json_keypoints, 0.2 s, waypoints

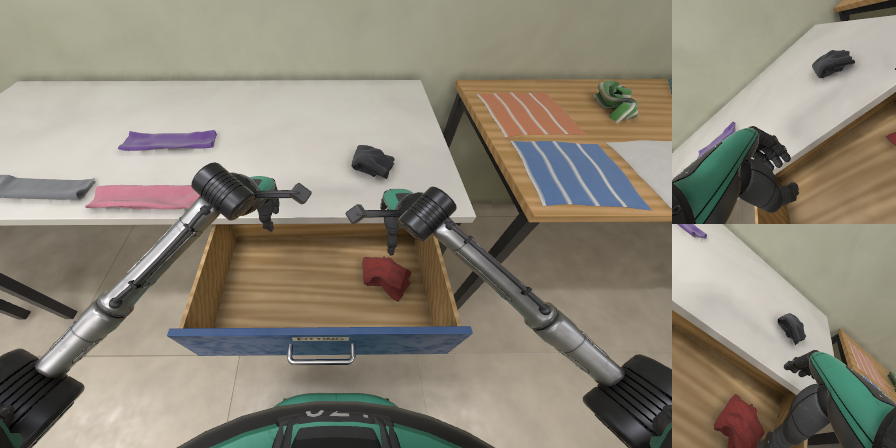R 482 -116 864, 8 0 -100, 100 0 8, 96, tips 15 -13 122, 21 103 125, 4 108 125, -13 108 121, -28 105 102. L 482 140 895, 3 0 -100, -100 -1 -3, 30, tips 15 -24 125, 21 -70 126, 4 -70 125, -12 -70 122, -28 -72 109. Base. Head 0 49. Camera 104 0 1359, 61 0 -79, 0 -100 0
{"right": {"points": [472.4, -116.4, 983.3, 424.5, -116.5, 858.9, 540.1, -116.5, 868.5], "thumb": [14.9, -13.4, 122.5], "index": [20.6, 103.3, 125.0], "middle": [3.8, 107.5, 124.5], "ring": [-12.5, 107.5, 121.5], "little": [-27.9, 105.2, 101.7]}, "left": {"points": [478.4, 139.5, 1014.7, 457.2, 139.6, 893.9, 507.6, 140.2, 895.6], "thumb": [15.2, -24.2, 124.8], "index": [21.4, -69.6, 125.8], "middle": [3.9, -69.5, 125.3], "ring": [-12.1, -70.0, 121.7], "little": [-27.8, -72.2, 109.0]}, "base": [0.0, 0.0, 0.000], "head": [0.001, 0.850]}

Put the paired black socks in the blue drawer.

{"right": {"points": [490.1, -112.7, 997.6, 442.2, -112.8, 873.2, 557.8, -112.7, 882.8], "index": [20.7, 106.9, 123.5], "middle": [3.9, 107.2, 124.3], "little": [-27.9, 105.9, 101.1]}, "left": {"points": [479.0, 138.8, 1013.7, 457.0, 138.9, 893.0, 507.7, 139.3, 894.4], "thumb": [15.2, -24.3, 124.8], "middle": [3.9, -70.0, 125.2], "ring": [-12.1, -70.1, 121.8], "little": [-28.0, -71.2, 109.3]}, "base": [0.3, 0.2, 0.000], "head": [0.007, 0.848]}
